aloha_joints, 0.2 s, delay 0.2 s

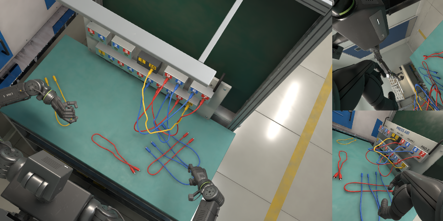R joints 22 103 -32 99 143 -53 -50, 428 -421 191, -2 25 -97, 79 60 14, 14, tips 14 21 91, 14 58 91, 5 37 63, -8 34 56, -18 33 50. L joints 40 72 -33 126 -33 53 44, 395 123 283, 55 -77 -31, 79 60 -10, 24, tips 13 -14 91, 13 -65 91, 5 -37 62, -8 -34 56, -18 -32 50. Torso joints 656. Base. Camera 16 -312 1710, 38 8 -92, 49 -86 13
[0.701, 1.259, -0.570, 2.197, -0.573, 0.919, 0.770, 0.30, 0.013, -0.014, 0.091, 0.013, -0.065, 0.091, 0.005, -0.037, 0.062, -0.008, -0.034, 0.056, -0.018, -0.032, 0.050, 0.392, 1.792, -0.555, 1.725, 2.495, -0.931, -0.878, 0.17, 0.014, 0.021, 0.091, 0.014, 0.058, 0.091, 0.005, 0.037, 0.063, -0.008, 0.034, 0.056, -0.018, 0.033, 0.050, 0.656, 0.000, 0.000, 0.000]

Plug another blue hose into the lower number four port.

[0.695, 1.247, -0.572, 2.186, -0.698, 1.037, 0.809, 0.30, 0.014, -0.014, 0.091, 0.013, -0.065, 0.091, 0.005, -0.037, 0.062, -0.009, -0.034, 0.055, -0.017, -0.032, 0.050, 0.392, 1.791, -0.557, 1.724, 2.494, -0.929, -0.880, 0.17, 0.014, 0.020, 0.090, 0.015, 0.059, 0.092, 0.005, 0.037, 0.063, -0.008, 0.035, 0.057, -0.018, 0.033, 0.051, 0.657, 0.000, 0.000, 0.000]
